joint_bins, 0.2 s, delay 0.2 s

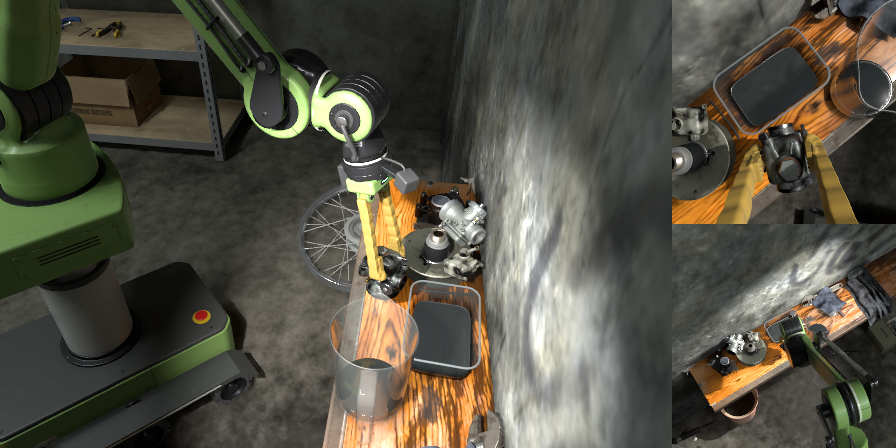R joints 58 28 137 -2 75 15, 407 -613 127, 9 -24 -97, -95 -30 -1, 42. Torso joints 70. Camera -10 -1048 691, 46 62 -63, 81 -59 0

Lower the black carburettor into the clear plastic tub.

130 137 122 137 127 97 75 128
